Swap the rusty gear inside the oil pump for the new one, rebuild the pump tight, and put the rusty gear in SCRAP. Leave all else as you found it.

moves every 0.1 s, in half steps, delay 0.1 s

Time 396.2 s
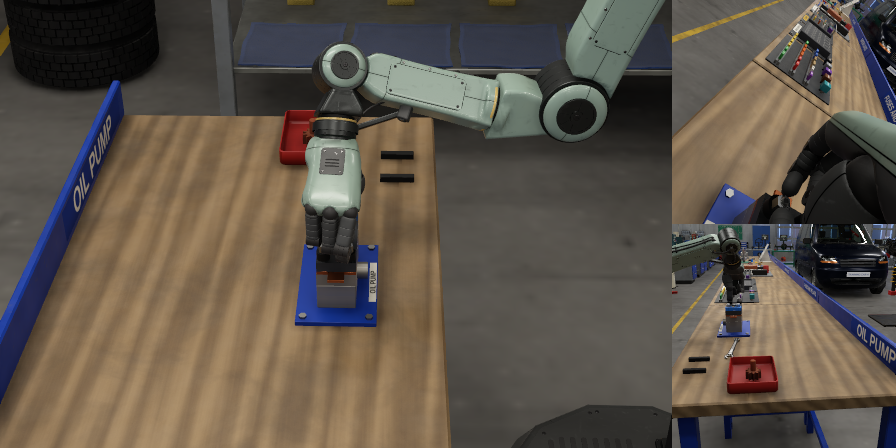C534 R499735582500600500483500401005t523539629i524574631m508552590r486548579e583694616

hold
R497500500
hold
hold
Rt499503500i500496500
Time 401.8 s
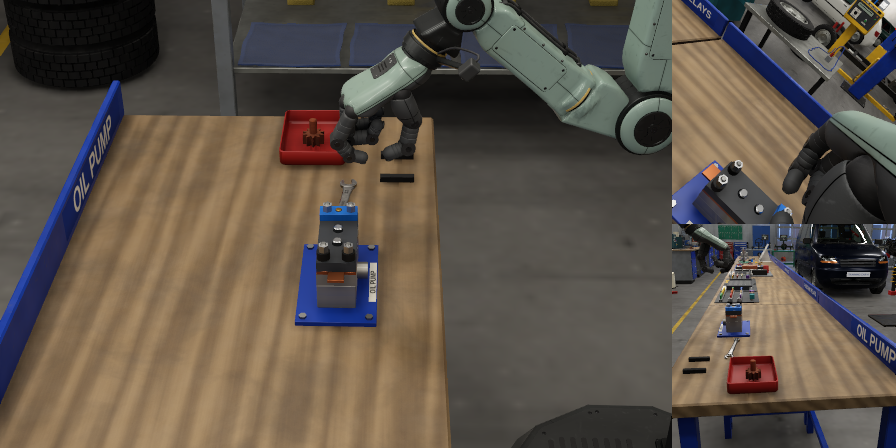C534 R510707598500600500401500487009t522536629i524577631m508552589r487548579e609700616

done
